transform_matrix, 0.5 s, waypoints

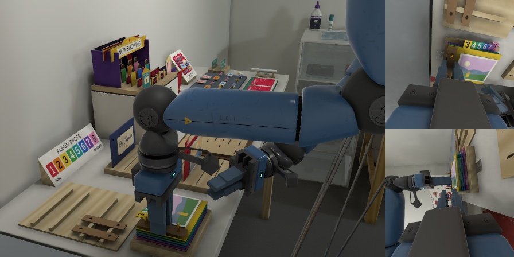R 290 163 73, 31 95 -9, 11 -13 -98, 13. L 319 303 64, 0 0 -100, 25 -97 0, 17. Base. Camera -43 731 509, 51 -75 -42, -82 -57 0
right matrix: 0.943 0.113 0.314 0.290 -0.299 -0.132 0.945 0.163 0.148 -0.985 -0.090 0.073; gripper: 0.013
left matrix: 0.968 0.253 0.001 0.319 0.253 -0.968 -0.004 0.303 0.000 0.004 -1.000 0.064; gripper: 0.017
base: 0.000 0.000 0.000

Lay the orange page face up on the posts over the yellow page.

right matrix: 0.941 0.138 0.308 0.289 -0.290 -0.135 0.948 0.160 0.172 -0.981 -0.087 0.081; gripper: 0.018
left matrix: 0.966 0.258 0.004 0.319 0.258 -0.966 0.003 0.303 0.005 -0.002 -1.000 0.075; gripper: 0.032
